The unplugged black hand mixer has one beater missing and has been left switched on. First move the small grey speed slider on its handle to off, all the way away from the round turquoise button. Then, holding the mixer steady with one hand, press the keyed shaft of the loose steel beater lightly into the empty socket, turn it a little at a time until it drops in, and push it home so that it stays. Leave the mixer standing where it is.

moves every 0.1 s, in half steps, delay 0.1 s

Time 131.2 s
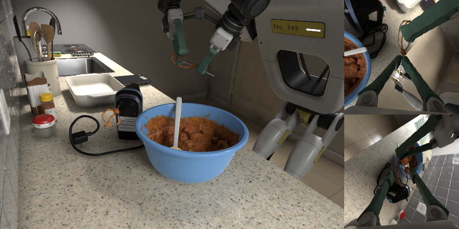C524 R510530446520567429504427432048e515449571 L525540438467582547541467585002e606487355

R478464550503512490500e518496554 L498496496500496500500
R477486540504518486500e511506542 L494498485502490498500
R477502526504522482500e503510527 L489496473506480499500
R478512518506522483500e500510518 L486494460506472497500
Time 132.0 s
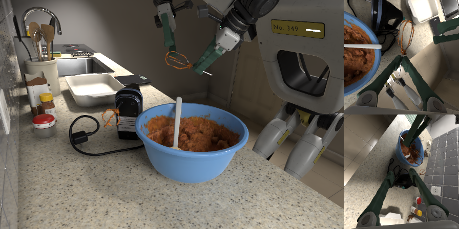C524 R500529458514567427467434433048e517452584 L521537426455580541511460591002e611489350

R478514514504524482500 L479494455508466497500
R478514514504524482500 L479496459508466497500e509496493
R478516514504522482500 L476498461506466497500
R480516514504522482500 L474500465506466497500
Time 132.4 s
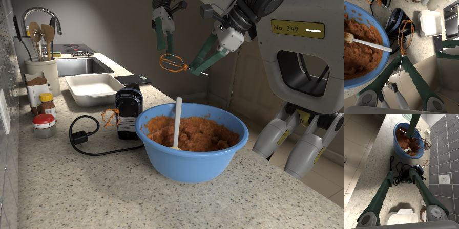C524 R496532461510568427447442438048e517455586 L516536416448579533486454588002e614489348

R479516510504524482500 L471502469508466497500
R479518508506524483500 L469506468508466497500
R479520506506524483500 L469508468506466497500
R479522506504524482500 L469510472507466495500
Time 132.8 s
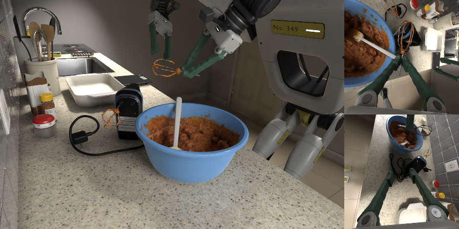C524 R492535463507569428432451446048e516456586 L511537410443578525467450580002e613489349

R477524503504524482500 L467510476506466497500
R478526501504524484500 L464512478506466497500
R478528499504522484500 L464514478506466497500
R478528497504522482500 L464514478508464497500
